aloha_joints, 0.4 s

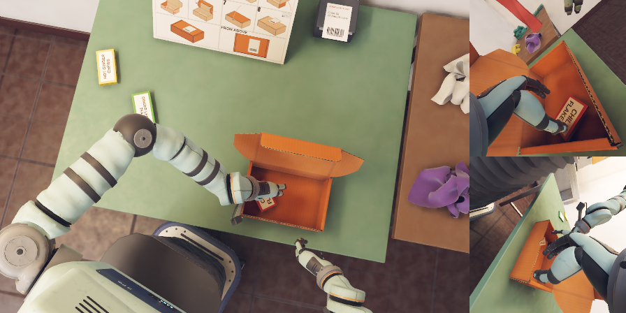R joints 80 91 -124 124 22 5 2, 347 -289 921, 45 0 -89, 1 100 0, 34, tips 13 16 104, 18 62 106, 4 63 105. L joints 90 12 -114 85 46 -36 93, 420 -113 860, 0 0 -100, -65 76 0, 63, tips 13 -1 105, 18 -77 105, 3 -77 105. Torso joints 328. Base. Camera 265 -107 2160, 15 9 -98, 51 -86 0
[1.575, 0.210, -1.988, 1.478, 0.798, -0.620, 1.629, 0.78, 0.013, -0.001, 0.105, 0.018, -0.077, 0.105, 0.003, -0.077, 0.105, 1.402, 1.589, -2.163, 2.167, 0.380, 0.084, 0.030, 0.42, 0.013, 0.016, 0.104, 0.018, 0.062, 0.106, 0.004, 0.063, 0.105, 0.328, 0.000, 0.000, 0.000]

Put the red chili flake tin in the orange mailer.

[1.486, 0.182, -1.942, 1.449, 0.786, -0.794, 1.787, 0.78, 0.013, -0.001, 0.105, 0.018, -0.077, 0.105, 0.003, -0.077, 0.105, 1.402, 1.589, -2.163, 2.167, 0.380, 0.084, 0.030, 0.42, 0.013, 0.016, 0.104, 0.018, 0.062, 0.106, 0.004, 0.063, 0.105, 0.328, 0.000, 0.000, 0.000]
